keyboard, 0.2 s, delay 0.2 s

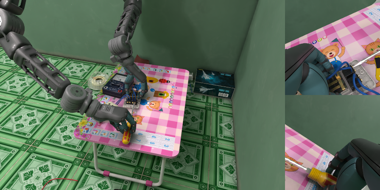R -40 597 567, 42 91 -3, 89 -42 -17, 20, tips 14 27 124, 24 62 126, 6 63 126, -10 43 56. L -24 603 787, -19 96 -18, -97 -16 20, 35, tips 15 -21 124, 21 -71 125, 4 -71 125, -12 -70 121. Base. Camera 924, 2 61 79, 100 -3 0

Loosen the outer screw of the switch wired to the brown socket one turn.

R> s1 l1 x15 L> x15
